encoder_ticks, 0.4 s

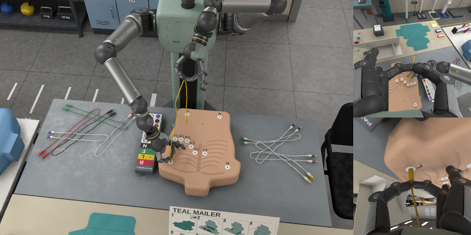R joints 104 23 -124 78 -29 19 7, 699 -35 124, 27 49 -83, -87 49 1, 1, tips 0 -11 129, 23 78 145, 0 8 131, -23 77 145. L joints 145 27 -100 98 -65 8 -120, 606 25 569, 74 -30 -60, -36 -93 2, 0, tips 0 9 130, 23 -78 145, 0 -5 132, -23 -77 145. Torso joints 680. Base. Camera 1519 91 1571, -59 -7 -81, -9 100 -2
3236,2306,637,2936,1718,2259,2128,1,0,-11,129,23,78,145,0,8,131,-23,77,145,3700,2357,909,3164,1313,2141,682,0,0,9,130,23,-78,145,0,-5,132,-23,-77,145,680,0,0,2048

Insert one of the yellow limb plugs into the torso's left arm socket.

3232,2307,642,2933,1716,2258,2123,0,0,14,109,23,78,145,0,-28,96,-23,78,145,3700,2355,909,3158,1313,2143,678,0,0,3,126,23,-77,145,0,6,125,-23,-77,145,679,0,0,2048
